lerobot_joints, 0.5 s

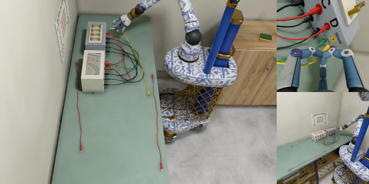R joints 62 40 41 109 38 5 -19, 618 -205 102, 70 7 -72, 45 -82 35, 2, tips 0 -11 132, 5 3 130, -8 5 132. Torso joints 488. Base. Camera 438 1528 1397, -2 -65 -76, -100 -6 7
{"j1.pos": 62.1, "j2.pos": 40.0, "j3.pos": 41.3, "j4.pos": 108.6, "j5.pos": 38.0, "j6.pos": 4.7, "j7.pos": -19.4, "grip.pos": 1, "thumb_x.pos": 0.0, "thumb_y.pos": -10.6, "thumb_z.pos": 132.3, "index_x.pos": 5.3, "index_y.pos": 2.8, "index_z.pos": 129.9, "middle_x.pos": -8.2, "middle_y.pos": 5.2, "middle_z.pos": 132.4, "t1.pos": 487.9, "forward.pos": 0.0, "left.pos": 0.0, "turn_left.pos": 0.0}

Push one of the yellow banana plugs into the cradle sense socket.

{"j1.pos": 59.2, "j2.pos": 41.9, "j3.pos": 39.6, "j4.pos": 106.2, "j5.pos": 38.0, "j6.pos": 4.2, "j7.pos": -18.8, "grip.pos": 0, "thumb_x.pos": 0.0, "thumb_y.pos": -6.1, "thumb_z.pos": 129.7, "index_x.pos": 2.6, "index_y.pos": 1.7, "index_z.pos": 128.0, "middle_x.pos": -3.2, "middle_y.pos": 2.2, "middle_z.pos": 128.5, "t1.pos": 487.9, "forward.pos": 0.0, "left.pos": 0.0, "turn_left.pos": 0.0}
